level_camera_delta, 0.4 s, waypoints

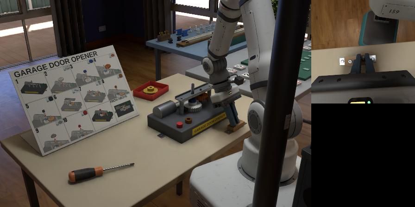R 271 608 1079, 31 89 -33, -73 1 -68, 10. Base. Camera 645, -1 44 90, 100 3 0

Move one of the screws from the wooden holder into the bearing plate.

R497502503517500516497 B500500500
